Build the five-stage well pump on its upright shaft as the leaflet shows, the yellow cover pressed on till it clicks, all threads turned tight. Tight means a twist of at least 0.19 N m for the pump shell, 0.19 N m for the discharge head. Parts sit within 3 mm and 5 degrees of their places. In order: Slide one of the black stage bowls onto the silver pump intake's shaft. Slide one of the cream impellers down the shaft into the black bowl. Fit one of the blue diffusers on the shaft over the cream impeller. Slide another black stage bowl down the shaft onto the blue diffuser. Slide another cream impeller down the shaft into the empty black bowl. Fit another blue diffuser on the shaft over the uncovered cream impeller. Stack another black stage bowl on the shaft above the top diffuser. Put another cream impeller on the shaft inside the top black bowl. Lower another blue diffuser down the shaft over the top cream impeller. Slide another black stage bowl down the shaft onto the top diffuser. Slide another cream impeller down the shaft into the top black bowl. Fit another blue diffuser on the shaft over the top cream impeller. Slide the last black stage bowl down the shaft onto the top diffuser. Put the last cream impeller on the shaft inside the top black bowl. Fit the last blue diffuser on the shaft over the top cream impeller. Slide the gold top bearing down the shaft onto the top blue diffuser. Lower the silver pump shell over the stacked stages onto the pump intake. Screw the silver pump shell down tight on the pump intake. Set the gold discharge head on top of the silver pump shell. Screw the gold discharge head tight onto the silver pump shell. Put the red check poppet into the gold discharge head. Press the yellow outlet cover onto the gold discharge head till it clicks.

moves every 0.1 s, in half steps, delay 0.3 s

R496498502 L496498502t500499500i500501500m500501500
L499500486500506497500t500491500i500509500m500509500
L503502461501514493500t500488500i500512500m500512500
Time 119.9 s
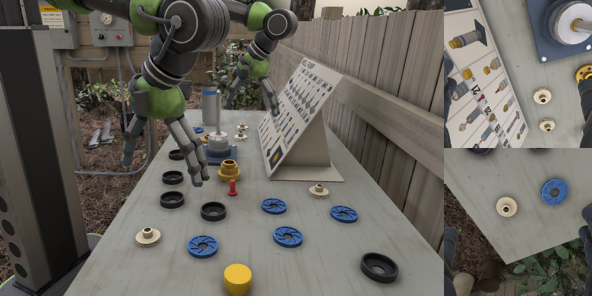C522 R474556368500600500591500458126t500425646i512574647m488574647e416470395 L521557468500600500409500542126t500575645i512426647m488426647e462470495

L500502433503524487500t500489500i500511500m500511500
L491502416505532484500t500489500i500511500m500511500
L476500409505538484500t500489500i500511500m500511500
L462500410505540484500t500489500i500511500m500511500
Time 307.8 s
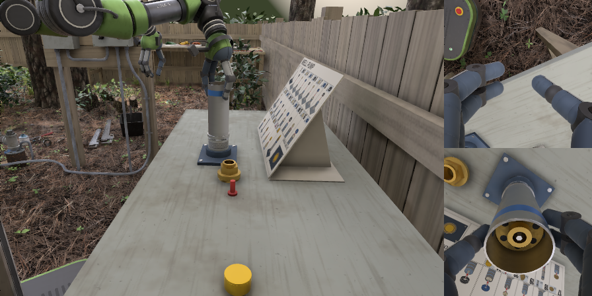C522 R497544463501600500451500587051t500466644i512533647m488534646e423495419 L433545557500600500557500582029t500524645i512477647m488477646e350497498

hold
hold
Rt500517497i500487497m500486498
R504496501t500506499i500495499m500495499
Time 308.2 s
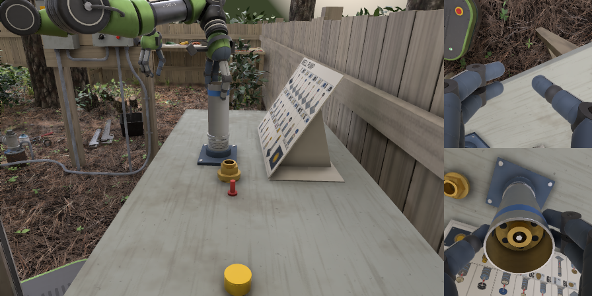C522 R497544463500600500461500592051t500466644i512533647m488534646e426493422 L433545557500600500557500582029t500524645i512477647m488477646e350497498

Rt500499500i500501500m500501500
R504494501502498501500t500498500i500502500m500502500
R502488501505488504500t500497500i500503500m500503500
R497482500509476508500t500496500i500503500m500504500
R493478499514468511500t500487500i500513499m500512500
R491478498516464513500t500481501i500520500m500518501
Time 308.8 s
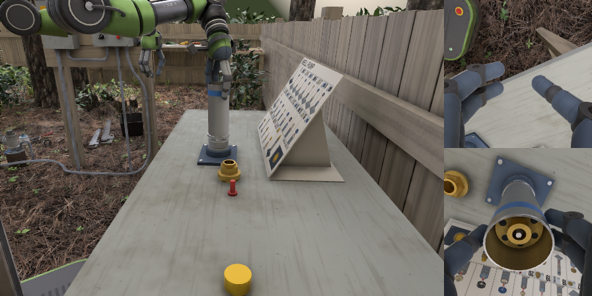C522 R498544463500600500460500592056t500463644i512536647m488536646e426493422 L433545557500600500557500582029t500524645i512477647m488477646e350497498

R493476499516462513500t500485501m500515500
R493478502513462513500i500509500
R493478502513462513500
R493480502514462514500
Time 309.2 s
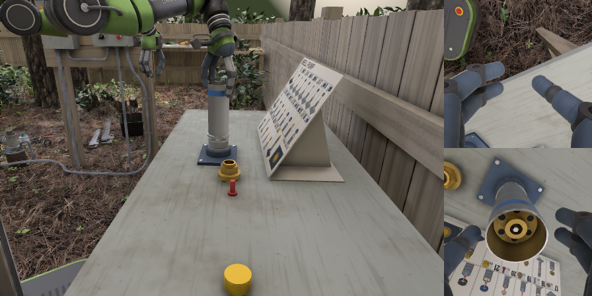C522 R497540463492599507444490582086t500448645i512551647m488550647e425494420 L433545557500600500557500582029t500524645i512477647m488477646e349497498

R494478501516462513500m500501500
R494478501516462513500
R494478501516462513500
R492480501514466511500
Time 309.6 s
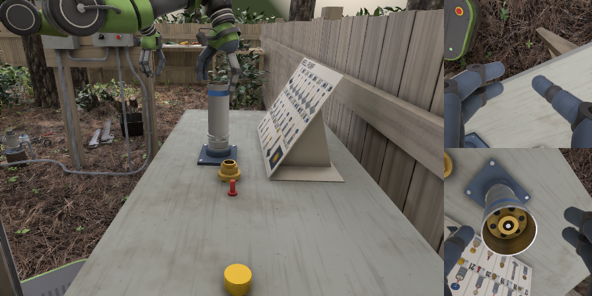C522 R496537464483598512430480568095t500443646i512556647m488555646e425494418 L433545557500600500557500582029t500524645i512477647m488477646e349497498

R485486496509476508500
R475492490
R465496482
R458498479
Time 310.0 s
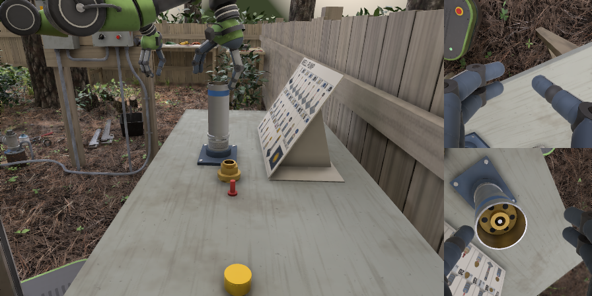C522 R494533464472595516417468546095t500443646i512556647m488556647e426494417 L433545557500600500557500582029t500524645i512477647m488477646e349497498

R453500482
R449500490t500505501
R448500504t500506501
R451500517t500507501
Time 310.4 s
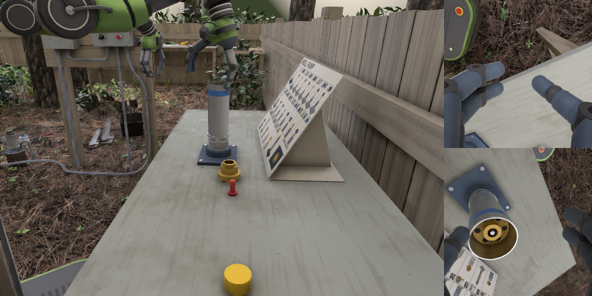C522 R489533461471594516416467543100t500439645i512556647m488556647e422495414 L433545557500600500557500582029t500524645i512477647m488477646e349497498

R459500531t500508501
R467500540t500508501
R479498548502498501500
R491498552
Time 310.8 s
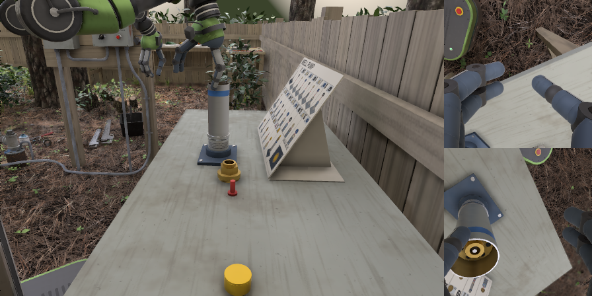C522 R481533461471594516417467544098t500441645i512556647m488556647e416497411 L433545557500600500557500582029t500524645i512477647m488477646e349497498

R504498549t500499500
R513500547t500497500
R524500540t500495500
R532500534t500494500
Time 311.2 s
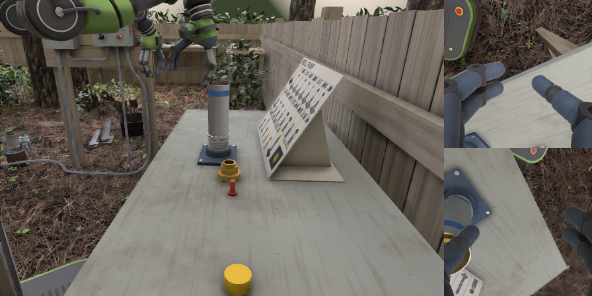C522 R477533469470594516417466544090t500449646i512556647m488556647e416496413 L433545557500600500557500582029t500524645i512477647m488477646e350497498

R541500523t500493499
R547500512t500493499
R548500498t500492499
R548500485t500491498
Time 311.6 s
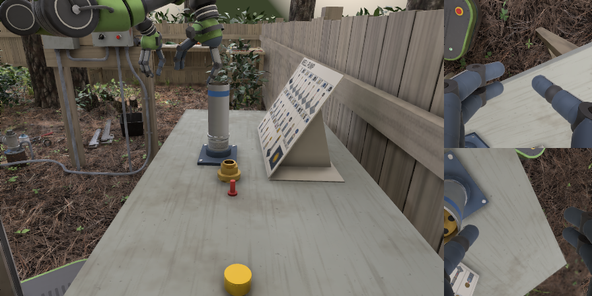C522 R481533477470594516416466543091t500448646i512556647m488556647e421495418 L433545558500600500557500582029t500524645i512477647m488477646e349497498

R541500471
R534500461t500493498
R522500454
R510500449t500498500
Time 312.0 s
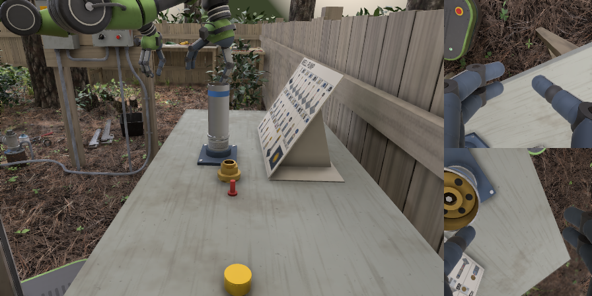C522 R490533477469594516416466542096t500443646i512556647m488556647e426493421 L433545558500600499557500582029t500524645i512477647m488477646e349497498

R499500450t500500501
R488500454t500502501
R479498460t500504501
R469500465t500505501
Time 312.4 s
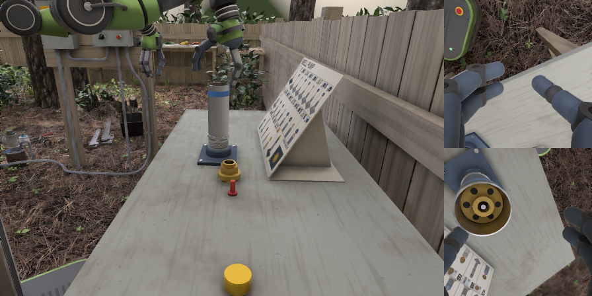C522 R494533470470594516416466543102t500437644i512556647m488556647e427494419 L433545557500600500557500582029t500524645i512477647m488477646e349497498

R461500471t500506501
R455500479t500508501
R458498489t500508501
R463498498t500509501
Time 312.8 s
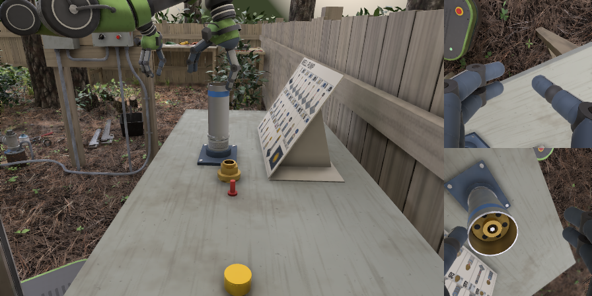C522 R491533463470594516416466543102t500437645i512556647m488556647e423495415 L433545557500600500557500582029t500524645i512477647m488477646e349497498

R476498504t500508501
Rt500507501
Rt500506501
hold
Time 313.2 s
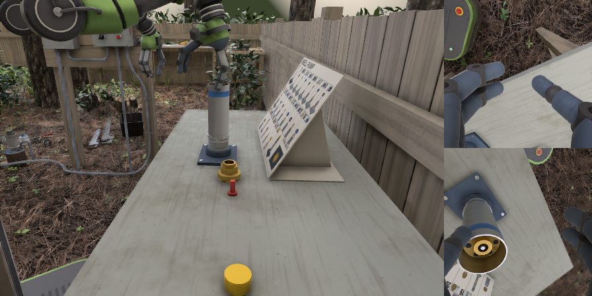C522 R484533460470594516417466543097t500442645i512556647m488556647e417496412 L433545557500600500557500582029t500524645i512477647m488477646e349497498

R499498504
hold
R496498505t500502500
R488498508
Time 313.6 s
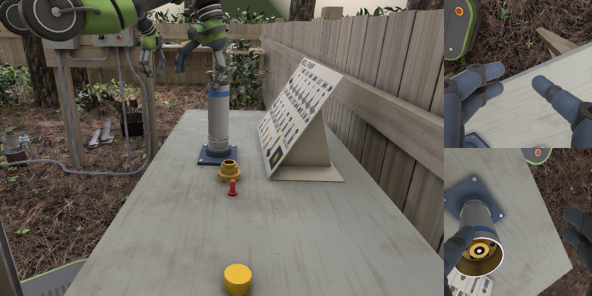C522 R483533460470594516417466544094t500445646i512556647m488556647e417496411 L433545557500600500557500582029t500524645i512477647m488477646e350497498

R480498515t500501500
R471498526
R471498536
R476498545t500501501
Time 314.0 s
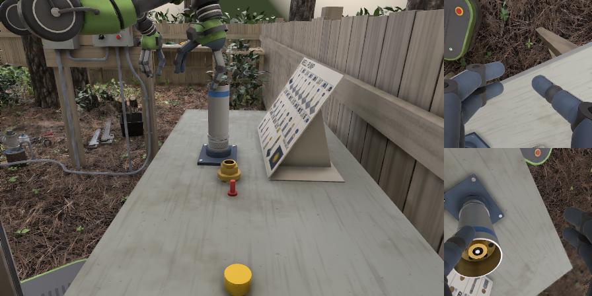C522 R483533460470594516417466544094t500445646i512556647m488556647e417496411 L433545557500600500557500582029t500524645i512477647m488477646e349497498

R487498551t500499500
R498498553
R511498550t500496500
R523498544
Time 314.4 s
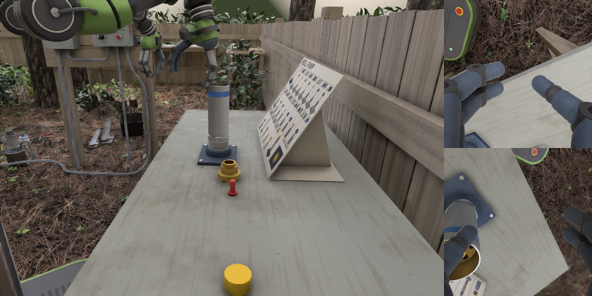C522 R478533466470594516417466544092t500447646i512556647m488556647e415497411 L433545557500600500557500582029t500524645i512477647m488477646e350497498

R534500538t500494499
R543500527t500493499
R547500515t500492498
R550500499t500491498
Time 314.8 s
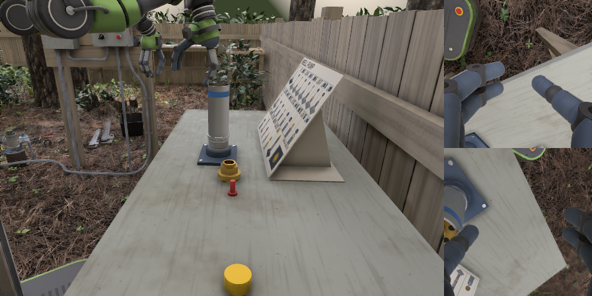C522 R479533475470594515417466543091t500448647i512556647m488556647e419496416 L433545558500600500557500582029t500524645i512477647m488477646e350497498

R550500486t500490498
R545500472t500490498
R537500461
R524500455t500495499
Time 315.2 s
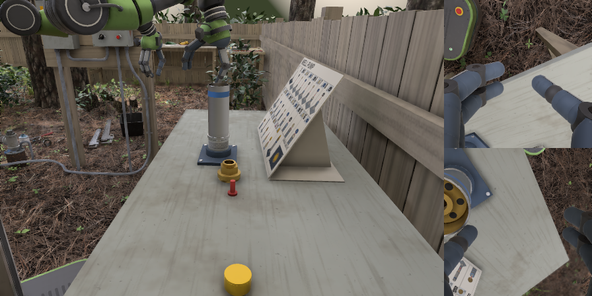C522 R487533478469594516416466542093t500446646i512556647m488556647e425494421 L433545558500600499557500582029t500524645i512477647m488477646e349497498

R512500450t500498500
R499498450t500501501
R488498454t500503501
R477498458t500504501
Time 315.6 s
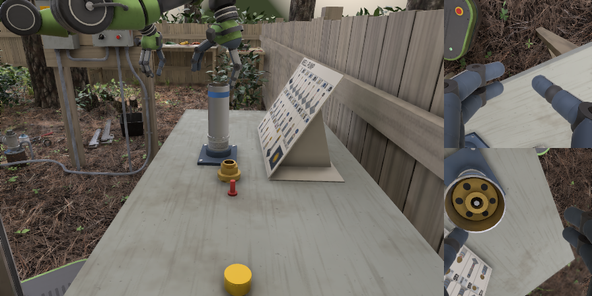C522 R494533472470594516416466543102t500437644i512556647m488556647e428493420 L433545557500600500557500582029t500524645i512477647m488477646e349497498

R468500464t500505501
R460500473t500506501
R454500481t500507501
R450500495t500508501
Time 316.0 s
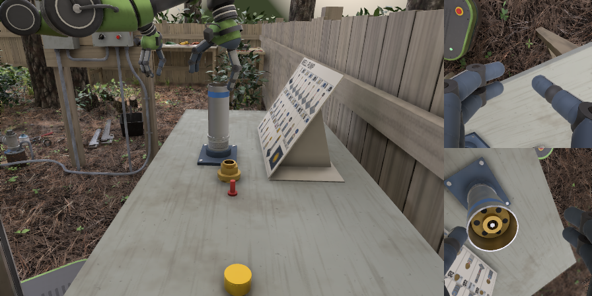C522 R492533464470594516416466543102t500437645i512556647m488556647e424495416 L433545557500600500557500582029t500524645i512477647m488477646e349497498

R450498508t500509501
R453498523t500509501
R461498535t500508501
R471498546t500506501
